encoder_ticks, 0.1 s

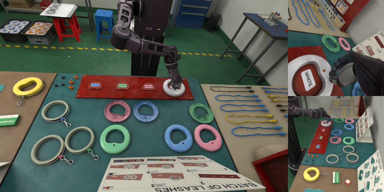R joints 85 11 -106 108 42 -67 83, 445 118 74, -1 0 -100, 88 48 -1, 12, tips 13 26 104, 20 51 105, 6 50 106, -8 34 50, -18 34 45. Torso joints 647. Base. Camera 992 -151 648, -63 11 -77, 6 99 10
3015,2168,843,3272,2528,1287,2994,12,13,26,104,20,51,105,6,50,106,-8,34,50,-18,34,45,647,0,0,2048

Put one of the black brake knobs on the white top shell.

3002,2133,847,3242,2523,1291,2986,0,14,31,102,20,49,104,5,47,104,-8,35,50,-18,34,45,647,0,0,2048
